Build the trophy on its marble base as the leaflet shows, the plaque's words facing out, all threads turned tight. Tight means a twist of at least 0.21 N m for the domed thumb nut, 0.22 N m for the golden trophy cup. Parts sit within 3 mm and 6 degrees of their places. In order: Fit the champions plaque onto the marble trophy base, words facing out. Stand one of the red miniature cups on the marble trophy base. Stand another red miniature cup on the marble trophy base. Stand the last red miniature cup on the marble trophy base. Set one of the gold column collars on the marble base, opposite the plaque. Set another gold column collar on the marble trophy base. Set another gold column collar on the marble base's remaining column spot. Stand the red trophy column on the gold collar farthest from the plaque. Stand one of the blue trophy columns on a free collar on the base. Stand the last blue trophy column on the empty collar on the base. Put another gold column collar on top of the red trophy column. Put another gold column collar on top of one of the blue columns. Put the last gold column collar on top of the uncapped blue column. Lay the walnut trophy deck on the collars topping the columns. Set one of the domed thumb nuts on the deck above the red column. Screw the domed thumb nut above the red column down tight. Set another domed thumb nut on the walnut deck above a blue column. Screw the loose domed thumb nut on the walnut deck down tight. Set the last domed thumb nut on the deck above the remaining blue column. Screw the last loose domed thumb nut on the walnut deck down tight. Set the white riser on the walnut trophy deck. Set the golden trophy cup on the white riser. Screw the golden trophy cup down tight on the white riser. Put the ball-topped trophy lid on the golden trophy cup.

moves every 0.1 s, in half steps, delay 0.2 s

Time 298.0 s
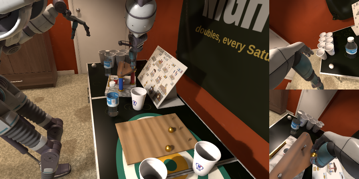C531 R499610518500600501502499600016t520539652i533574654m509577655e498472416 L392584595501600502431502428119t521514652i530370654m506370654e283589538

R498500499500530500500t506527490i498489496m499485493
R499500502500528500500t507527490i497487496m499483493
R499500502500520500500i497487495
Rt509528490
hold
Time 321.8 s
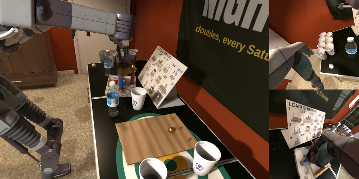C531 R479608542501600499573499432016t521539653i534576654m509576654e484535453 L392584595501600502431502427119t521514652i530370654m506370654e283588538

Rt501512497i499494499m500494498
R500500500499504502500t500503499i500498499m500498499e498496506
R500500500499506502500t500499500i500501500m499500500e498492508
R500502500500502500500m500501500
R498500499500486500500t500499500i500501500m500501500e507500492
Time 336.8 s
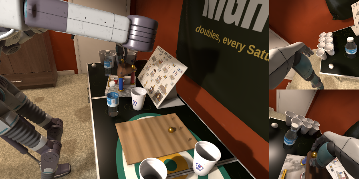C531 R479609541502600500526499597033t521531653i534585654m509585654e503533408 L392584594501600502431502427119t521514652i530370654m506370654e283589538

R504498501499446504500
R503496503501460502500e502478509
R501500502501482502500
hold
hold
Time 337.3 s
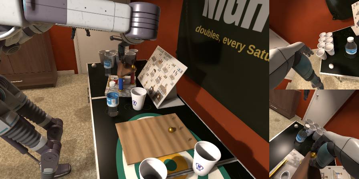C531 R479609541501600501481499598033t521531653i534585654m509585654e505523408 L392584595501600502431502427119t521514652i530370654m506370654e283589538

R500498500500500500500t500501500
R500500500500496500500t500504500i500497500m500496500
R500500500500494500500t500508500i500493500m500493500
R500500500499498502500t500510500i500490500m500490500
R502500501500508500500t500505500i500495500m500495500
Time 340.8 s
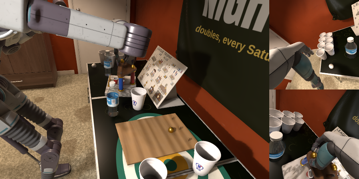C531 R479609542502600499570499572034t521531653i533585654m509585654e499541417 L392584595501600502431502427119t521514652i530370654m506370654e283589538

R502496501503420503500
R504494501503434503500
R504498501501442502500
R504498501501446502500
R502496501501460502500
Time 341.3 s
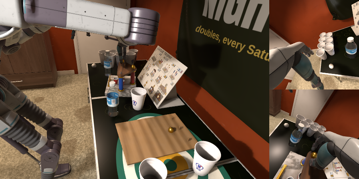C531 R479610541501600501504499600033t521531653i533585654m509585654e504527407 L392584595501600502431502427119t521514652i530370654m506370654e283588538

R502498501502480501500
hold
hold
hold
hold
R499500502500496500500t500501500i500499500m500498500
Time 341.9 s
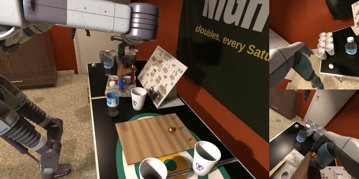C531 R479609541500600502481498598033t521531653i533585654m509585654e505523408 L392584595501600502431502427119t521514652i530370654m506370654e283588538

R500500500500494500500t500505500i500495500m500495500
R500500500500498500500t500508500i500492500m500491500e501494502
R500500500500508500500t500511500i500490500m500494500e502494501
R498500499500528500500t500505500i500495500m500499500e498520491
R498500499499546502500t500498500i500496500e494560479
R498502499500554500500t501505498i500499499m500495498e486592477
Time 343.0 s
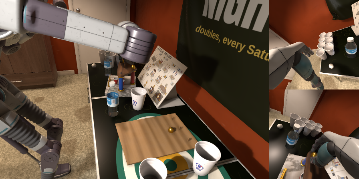C531 R479609541499600501531499595017t522539653i534576654m509579655e501543405 L392584594501600502431502427119t521514652i530370654m506370654e283589538

R499500502499612498500e457548596
R499500502499614498500e453532609
R499500502497614497500e449522614
R499500502496614499500e458486619
R499500502496610499500e474436615
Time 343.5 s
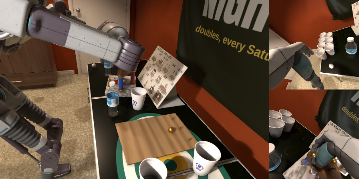C531 R479609542500600502595499532016t522539653i534575654m509578654e491557423 L392584595501600502431502427119t521514652i530370654m506370654e283588538

R500500500496598499500e487392607
R500498500496588499500e487384592
R501498498496570499500t500507498i499497499m500495498e486416569
R499498498498540501500t500501500i500500501m500500501e489458538
Rt500499500i500501500m500501500
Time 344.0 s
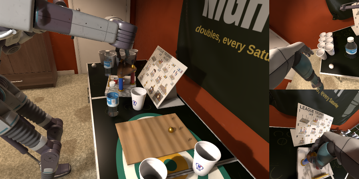C531 R479609542501600501583499444016t523539652i534575654m509578654e485541449 L392584595501600502431502427119t521514652i530370654m506370654e283588538

R499500498499498502500
R499502498498468499500t500499500i500501499m500501499e512508481
R498500499500426500500e529522446
R499500498500396500500t500495500i500505500m500505500e541540412
R499498498500384500500t499494500i499508500m500506500e542558389
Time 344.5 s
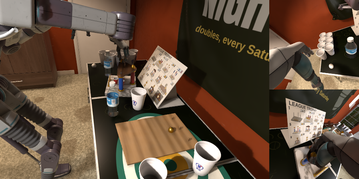C531 R479609542501600499577498436020t523537653i534577654m509579654e484535453 L392584595501600502431502427119t521514652i530370654m506370654e283589538

R499500496502384501500t499495500e538560380
R501498496502386501500i499503500m500502500
R501496498502386499500
R501498498502384501500i500499500m500499500
R501498496504388501500e537456405
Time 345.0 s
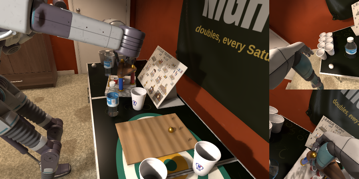C531 R479610542501600499596499528033t522532653i533585654m509586654e495545427 L392584594501600502431502428119t521514652i530370654m506370654e283589538

R503498497503398503500
R502498499503408503500e521444450
R502498501503422503500
R504496501503434503500
R502498501501442502500
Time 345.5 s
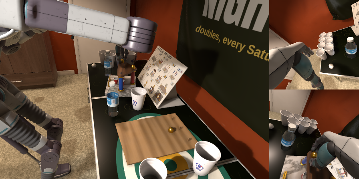C531 R479610541501600500533500594033t522531653i533584654m509585654e503532408 L392584594501600502431502427119t521514652i530370654m506370654e283589538

R504498499501444502500
R502496501501458502500
R502498501502480501500e501492504
hold
hold
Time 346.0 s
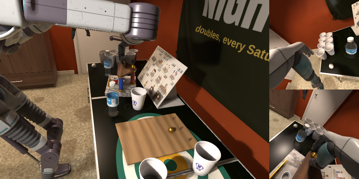C531 R479609541500600501483499599033t522531653i533584654m509585654e505523408 L392584595501600502431502427119t521514652i530370654m506370654e283588538

Rt499499500i500501500
R502500501500496500500t499502500i500497500m500496500
R502500501500494500500t499506500i500494500m500493500
R502500501500498500500t500509500i500490500m500490500
R500500500499508502500t500510500i500494500m500495500
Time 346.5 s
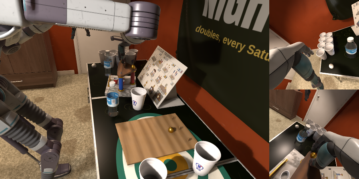C531 R479609541500600501480499598032t521531653i533584654m509584654e505523408 L392584595501600502431502427119t521514652i530370654m506370654e283589538

R498502499499528502500t500503500i500496500m500500499e499522489
R498502499500546500500i500500499m500497498e494560477
R496502499501556498500t502508498i499497499m499493498e487594475
R500500500501560498500t503514496i499494498m499490497e480606484
R500500500501572498500t503515495i499493498m499490497
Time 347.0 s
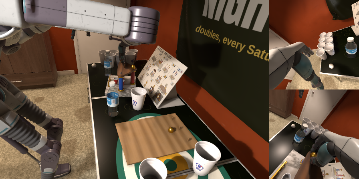C531 R479609541499600501496499600020t521538653i534577654m509579654e504528406 L392584595501600502431502427119t521514652i530370654m506370654e283589538

R500500500501582498500t502516495i499491498m500489496
R499500502501594498500
R499500502501606498500m500491497e463554575
R499500502499612498500
R499500504497612497500e453532609
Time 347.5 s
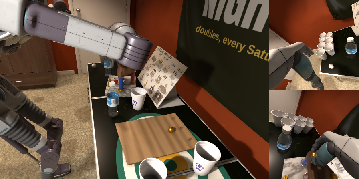C531 R479610541500600501560499580016t522539653i534576654m509577654e498550408 L392584595501600502431502427119t521514652i530370654m506370654e283589538

R499500504496612499500e451518615
R499500502496614499500e458484619
R499500502496610499500e473440617
R499500502497598497500e487396607
R499500502497588497500e489386593
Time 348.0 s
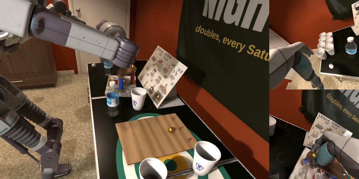C531 R479610542500600501600500492016t522539653i534575654m509576655e487557434 L392584595501600502431502427119t521514652i530370654m506370654e283588538

R500500500498570499500t500509498i499496499m500495499e485414571
R500498500498542501500t500501500i500499500m500499500e488456540
Rt500499500i500501500m500501500
R500500500498498501500
R500502500500472500500t500499500i500501500m500501500e509504484
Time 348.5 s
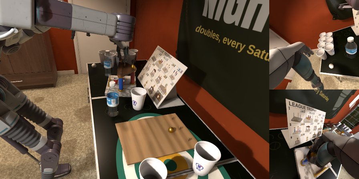C531 R479609542502600500572499431017t521538653i534576655m509577655e484536453 L392584595501600502431502427119t521514652i530370654m506370654e283589538

R498502499500432500500i500501500m500501500e526520447
R499500498500400500500t500495500i500505500m500504500e540538416
R499500498500386500500t500494500i499509500m500508499e540558393
R501500498502384501500t500495500m500508499e538558380
R501498496502388501500i499504500m500504499e542524381
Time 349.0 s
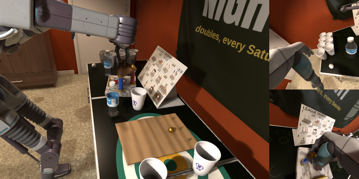C531 R479609542501600499594498466022t521536653i534578655m509580655e488539445 L392584595501600502431502428119t521514652i530370654m506370654e283589538

R501498496502388501500m500499500
R501500498502386501500i500499500m500498500e545458392
R501498498504390501500e539448405
R501500496503400503500
R503502497503408505500e522448448
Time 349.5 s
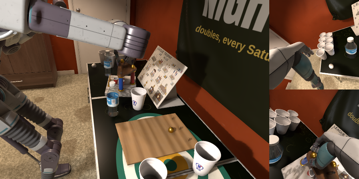C531 R479610542502600499577499563033t521531653i533586655m509585654e499541417 L392584595501600502431502427119t521514652i530370654m506370654e283589538

R504498499503420505500
R504496501503434505500
R502500501501444504500
R504498501501446502500
R503496503501458502500e502478509
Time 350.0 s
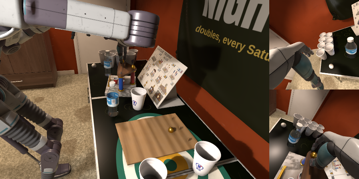C531 R479610541501600501510499600033t521531653i533585655m509585654e504528406 L392584595501600502431502427119t521514652i530370654m506370654e283589538

R501500502501480502500
R502500501499494502500
R500500500
hold
hold
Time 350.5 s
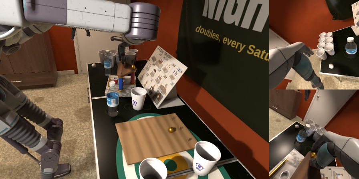C531 R479610541500600502480498598033t521531653i533585655m509585654e505523408 L392584595501600502431502427119t521514652i530370654m506370654e283589538

R500500500500498500500t500503500i500496500m500497500
R500500500500494500500t500507500i500492500m500493500
R500500500500498500500t500510500i500490500m500490500
R500500500500508500500t500509500i500494500m500495500
R498500499500528500500t500501500i500495500m501500500e499520489
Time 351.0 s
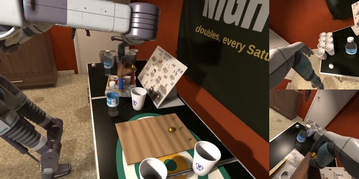C531 R479609541500600501478499598028t521534653i533581655m509582654e505523408 L392584595501600502431502427119t521514652i530370654m506370654e283589538

R498500499500546500500t501505498i500497498m500498498e496558480
R498502501500556500500t502511496i499494497m500494497e488592478
R499502502500560500500t503517495i498492497m499491497e479606485
R500500500500572500500
R499498502501584498500
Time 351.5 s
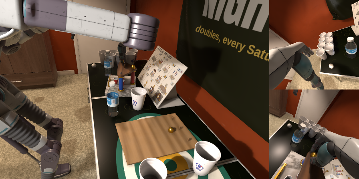C531 R479610541500600501506499600018t521538653i534576654m509578654e504534405 L392584595501600502431502427119t521514652i530370654m506370654e283589538

R498498501501594498500
R498500501499604498500e464554573
R499500502499612498500m500492497
R499500504499614498500e453534609
R499500502497612497500e451518615
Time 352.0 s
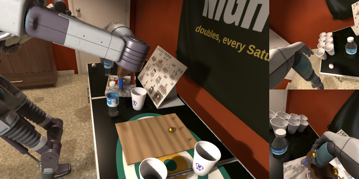C531 R479610541499600501574499567017t522539653i534576655m509577654e496553412 L392584595501600502431502427119t521514652i530370654m506370654e283589538

R499500502496614499500e458482619
R499500504496610499500e471436617
R499500502496598499500e487394607
R499500502496586499500t500516495e489386593
R500498500496568499500t500509498i499495499m500496499e486414569
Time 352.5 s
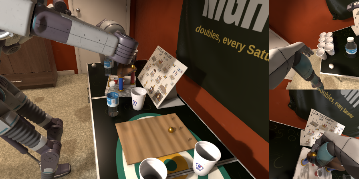C531 R479610542500600501596500473017t522539653i533576655m509577654e486553440 L392584595501600502431502427119t521514652i530370654m506370654e283588538

R500498500498542501500t500501500i500499500m500499500e488456540
Rt500499500i500501500m500501500
R499500498498500501500
R498500499498472499500t501499500i500501500e509504484
R498500499500430500500t500499500i500501500m500501500e528518450
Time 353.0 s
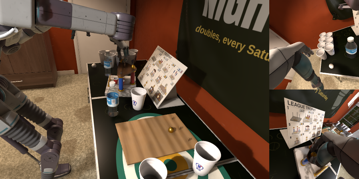C531 R479609542501600500571499430019t522538653i534577655m509578655e483536454 L392584595501600502431502427119t521514652i530370654m506370654e283589538

R499500498500398500500t500496500i499504500m500505500e540536414
R499500498502386501500t500494500i499508499m500507499e540558393
R499500498502386501500t499495500m500507499e538560382
R501502496502388501500i500504500m500503500e541528383
R502500499502390501500m500500501
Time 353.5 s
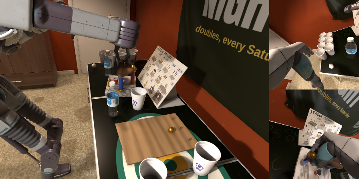C531 R479609542501600499599499487027t522534653i533581655m509583654e490542439 L392584595501600502431502428119t521514652i530370654m506370654e283589538

R501500498502388501500i501499500e544458394
R501498498503390503500e539446405
R501498496503398503500m500499500
R503500497503408505500e522446446
R502500499503420505500
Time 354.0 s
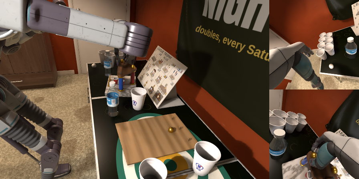C531 R479610542502600499564499577033t521531653i534585654m509585655e501538413 L392584595501600502431502427119t521514652i530370654m506370654e283589538

R504498501503436505500
R502500501501444504500
R504500501499446502500
R503498503501458502500e503476511
R501500502
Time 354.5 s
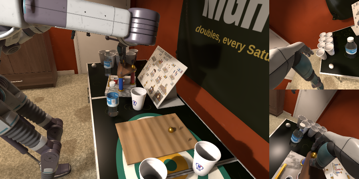C531 R479610541501600501500499600033t521531653i534585654m509585655e504526407 L392584595501600502431502427119t521514652i530370654m506370654e283588538

hold
R502498501499500502500
hold
R500500500
hold
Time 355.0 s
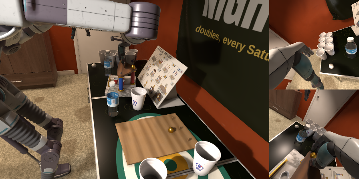C531 R479609541500600502481498598033t521531653i534585654m509585655e505523408 L392584595501600502431502427119t521514652i530370654m506370654e283589538

R500500500500498500500t500503500i500498500m500496500
R502500501500494500500t500507500i500494500m500493500
Rt500510500i500491500m500490500
R502500501500502500500t500504500i500491500m500494500
R500500500500518500500t500499500i500496500m500495500e499506496
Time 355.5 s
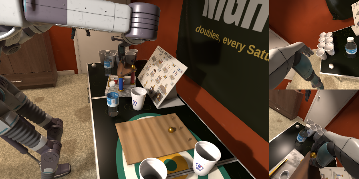C531 R479609541499600501478498598025t521535653i534581654m509580655e505523408 L392584595501600502431502427119t521514652i530370654m506370654e283589538

R498500499500538500500t500504499i499500500m500498499e496538484
R498502499500552500500t501512497i499498499m500495498e490576478
R498502499500558500500t502518495i498494498m499493496e483602480
R498500499501566498500t503519494i499493497m499492496e477600493
R498500501501578498500i499492497m499491496
